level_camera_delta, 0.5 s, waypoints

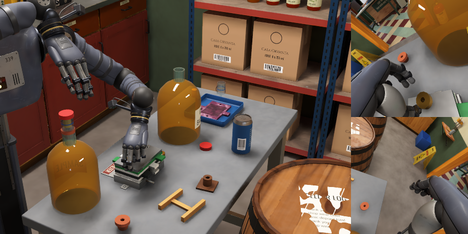R -261 528 1156, 0 100 0, 68 0 -73, 96, tips 15 -12 123, 21 106 124, 4 106 125, -13 107 122, -28 104 102. L -146 889 1335, -1 100 -6, 20 6 98, 41, tips 14 -17 125, 24 -73 125, 7 -73 126, -10 -40 66, -21 -39 59. Camera 987, 0 47 88, 100 0 0

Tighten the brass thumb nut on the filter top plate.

R499500498500500500500 L473500495500471500493t503492499i500501500m500500500r500500500l500500500
